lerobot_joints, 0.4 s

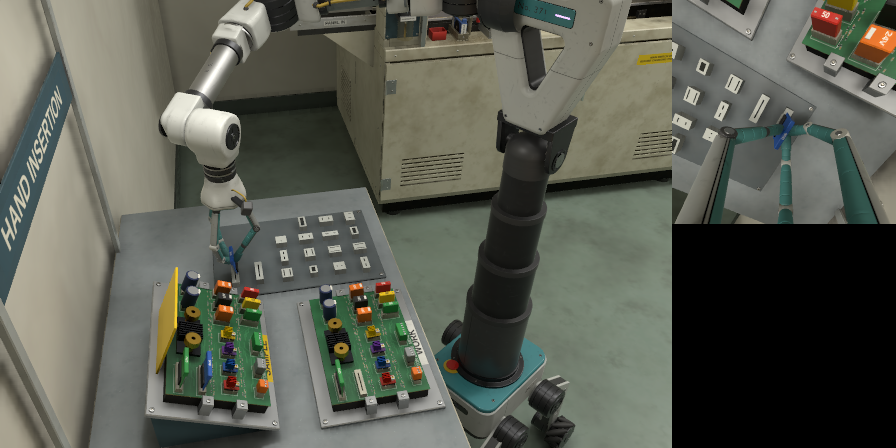R joints 83 51 -105 77 -91 69 -122, 572 -309 59, 1 0 -100, 85 -53 1, 1, tips 0 -6 198, 4 6 196, -4 7 196. Torso joints 485. Base. Camera 1062 547 892, -53 -58 -61, -74 68 -1
{"j1.pos": 83.0, "j2.pos": 51.2, "j3.pos": -104.5, "j4.pos": 77.0, "j5.pos": -90.5, "j6.pos": 68.9, "j7.pos": -121.5, "grip.pos": 1, "thumb_x.pos": 0.0, "thumb_y.pos": -5.9, "thumb_z.pos": 197.9, "index_x.pos": 4.2, "index_y.pos": 6.4, "index_z.pos": 195.9, "middle_x.pos": -4.2, "middle_y.pos": 6.5, "middle_z.pos": 195.6, "t1.pos": 485.1, "forward.pos": 0.0, "left.pos": 0.0, "turn_left.pos": 0.0}

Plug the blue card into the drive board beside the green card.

{"j1.pos": 86.6, "j2.pos": 52.3, "j3.pos": -103.4, "j4.pos": 80.0, "j5.pos": -89.9, "j6.pos": 73.2, "j7.pos": -117.3, "grip.pos": 12, "thumb_x.pos": 0.0, "thumb_y.pos": 17.3, "thumb_z.pos": 187.7, "index_x.pos": -12.0, "index_y.pos": -12.2, "index_z.pos": 185.3, "middle_x.pos": 11.9, "middle_y.pos": -12.1, "middle_z.pos": 185.0, "t1.pos": 485.1, "forward.pos": -0.2, "left.pos": 0.0, "turn_left.pos": 0.0}
